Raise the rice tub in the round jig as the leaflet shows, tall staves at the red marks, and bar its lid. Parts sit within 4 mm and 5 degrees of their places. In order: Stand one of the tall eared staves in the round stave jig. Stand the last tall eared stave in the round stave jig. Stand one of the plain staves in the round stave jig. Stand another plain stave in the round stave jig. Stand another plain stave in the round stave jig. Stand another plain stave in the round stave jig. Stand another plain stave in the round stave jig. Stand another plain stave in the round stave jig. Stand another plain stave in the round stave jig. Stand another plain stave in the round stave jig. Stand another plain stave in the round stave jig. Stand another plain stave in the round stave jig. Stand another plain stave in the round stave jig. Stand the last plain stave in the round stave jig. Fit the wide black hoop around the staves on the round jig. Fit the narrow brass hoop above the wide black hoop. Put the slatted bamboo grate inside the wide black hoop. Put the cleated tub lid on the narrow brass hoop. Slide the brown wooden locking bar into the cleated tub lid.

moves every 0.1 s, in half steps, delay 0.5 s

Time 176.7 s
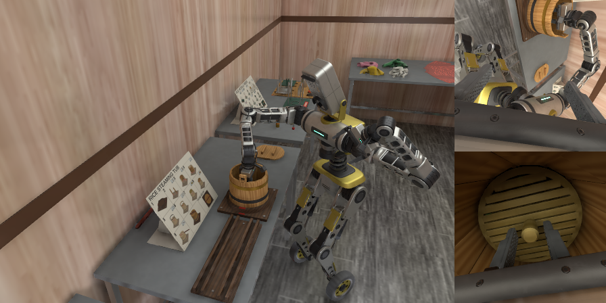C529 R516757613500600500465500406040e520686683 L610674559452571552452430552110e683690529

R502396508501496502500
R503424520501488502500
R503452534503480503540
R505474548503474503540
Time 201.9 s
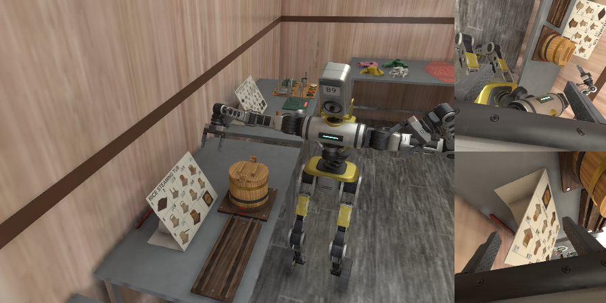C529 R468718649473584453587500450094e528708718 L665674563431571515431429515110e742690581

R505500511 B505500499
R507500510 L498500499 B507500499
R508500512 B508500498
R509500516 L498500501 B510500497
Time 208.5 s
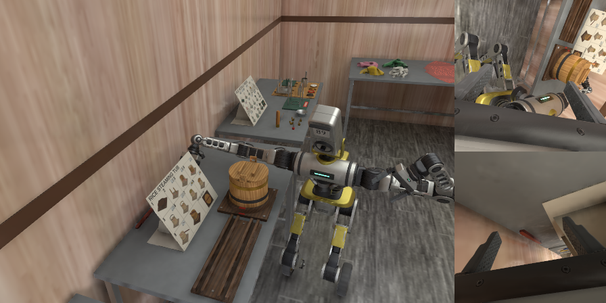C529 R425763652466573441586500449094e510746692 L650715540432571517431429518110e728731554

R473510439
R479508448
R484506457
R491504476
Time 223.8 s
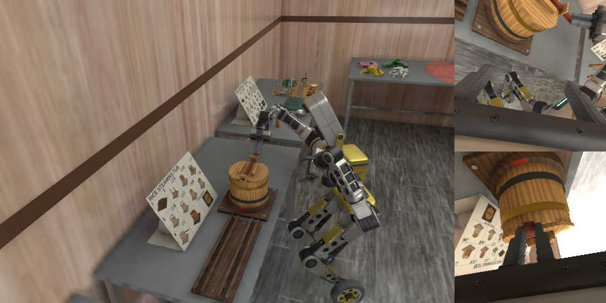C529 R529727646473567431593500463015e572710747 L574704572464569563529444577110e626725510

R497500488
R495500489
R495500491
R497500490
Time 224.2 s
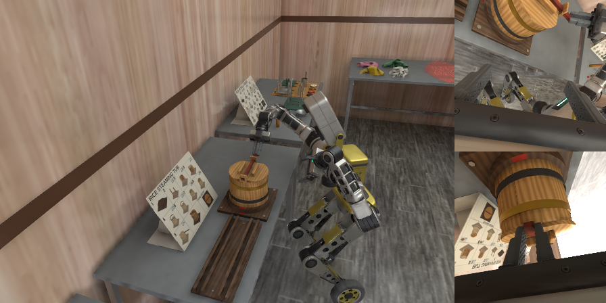C529 R528727644472567431593501463015e571709745 L574704572464569563529444577110e626725510

R497500488
R495500489
R495500489
R497500488
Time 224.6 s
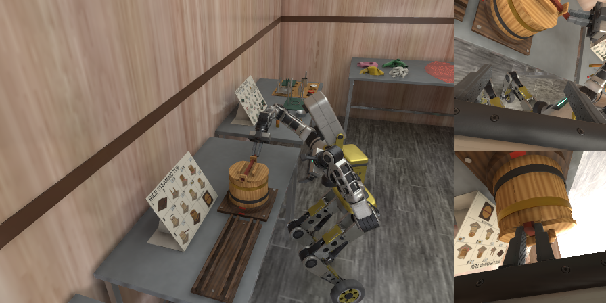C529 R527727642472567431593500463015e569708743 L574704572464569563529444577110e626725510

R497500490
hold
R499498498
hold
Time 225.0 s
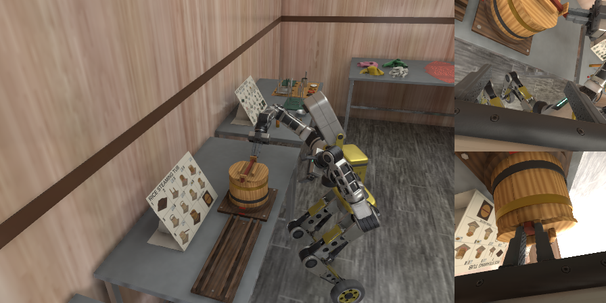C529 R526727639473567431593500463015e568708742 L574704572464569563529444577110e626725510

hold
R500500500500500500519
hold
hold
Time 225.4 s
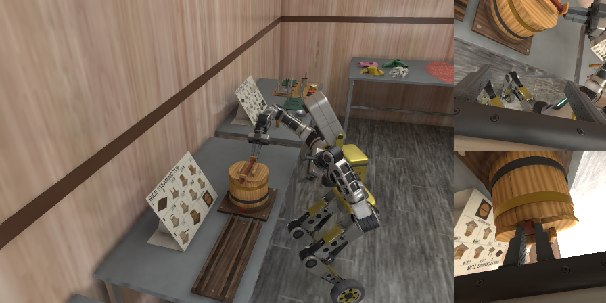C529 R525727638472567431593500463015e567707741 L574704572464569563529444577110e626725510

hold
R501496504
R507484519
R514468534
R520454548
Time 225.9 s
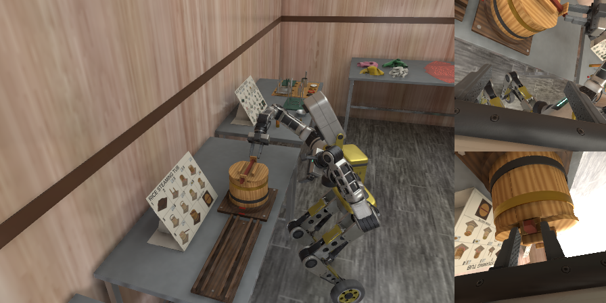C529 R525727638472567431593500463034e567707740 L574704572464569563529444577110e626725510

R522446556
R523442560
R522446556500500500500
R518458543
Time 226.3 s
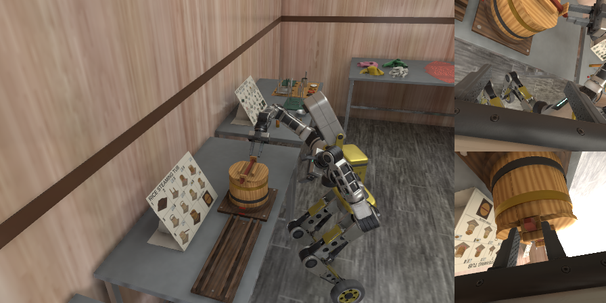C529 R527723641472567431593500463034e569707743 L574704572464569563529444577110e626725510

R512470530
R506486515
hold
hold
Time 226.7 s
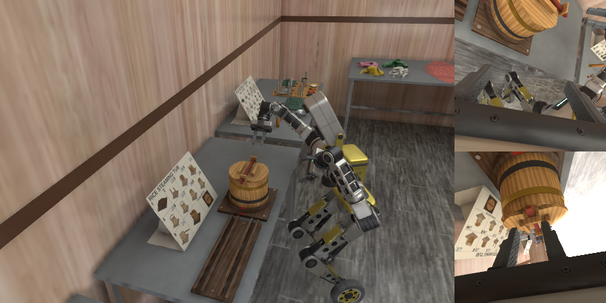C529 R532711654472567431593501463034e576708749 L574704572464569563529444577110e626725510

hold
hold
hold
hold
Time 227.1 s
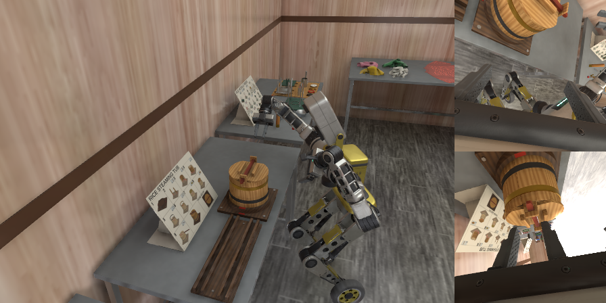C529 R534707658472567431593500463034e578708750 L574704572464569563529444577110e626725510

hold
hold
hold
hold
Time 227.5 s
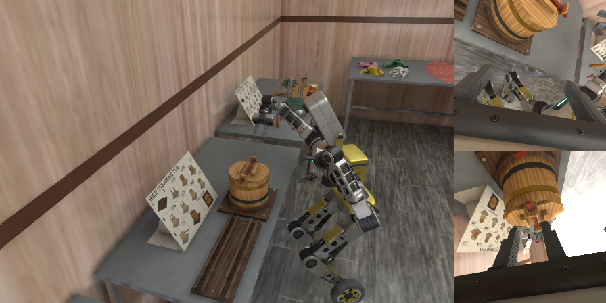C529 R533708658472567431593501463034e578708750 L574704572464569563529444577110e626725510

hold
hold
hold
hold
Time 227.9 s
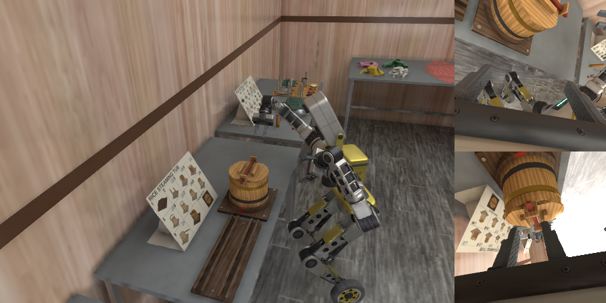C529 R533708658472567431593501463034e578708750 L574704572464569563529444577110e626725510

done
